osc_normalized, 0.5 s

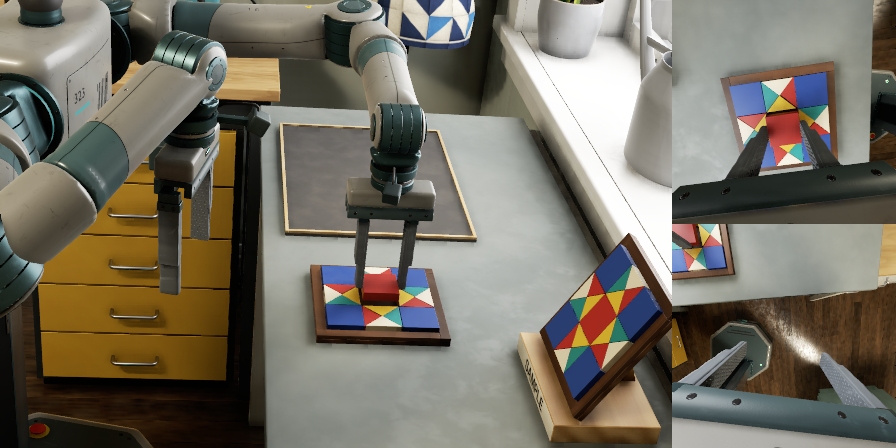R 380 -352 227, 0 0 -100, 0 -100 0, 128. L 612 -52 54, 0 0 -100, -97 -23 0, 55. Camera 706 -1547 967, -10 87 -48, 98 16 8

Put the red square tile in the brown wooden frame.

[0.000, 0.000, 0.000, 0.000, 0.000, 0.000, -1.00, -0.004, -0.002, -0.055, -0.009, -0.008, -0.014, 0.21]
